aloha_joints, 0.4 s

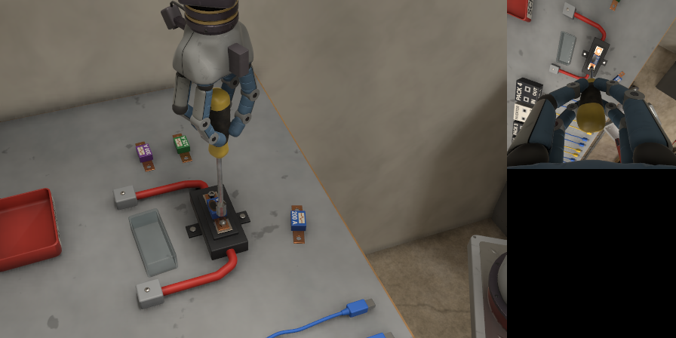R joints -4 12 92 0 76 127, 815 31 239, 0 0 -100, -55 -84 0, 7, tips 19 -11 147, 18 11 147, -18 12 147, -18 -13 147. Torso joints 307. Base. Camera 643 572 715, 16 -69 -70, -97 -23 0
[-0.063, 0.213, 1.603, -0.002, 1.322, 2.211, 0.05, 0.019, -0.011, 0.147, 0.018, 0.011, 0.147, -0.018, 0.012, 0.147, -0.018, -0.013, 0.147, 0.307, 0.000, 0.000, 0.000]

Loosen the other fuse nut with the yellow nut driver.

[-0.074, 0.205, 1.612, 0.003, 1.320, 2.792, 0.00, 0.018, -0.004, 0.144, 0.018, 0.001, 0.142, -0.018, -0.001, 0.142, -0.018, 0.001, 0.141, 0.307, 0.000, 0.000, 0.000]
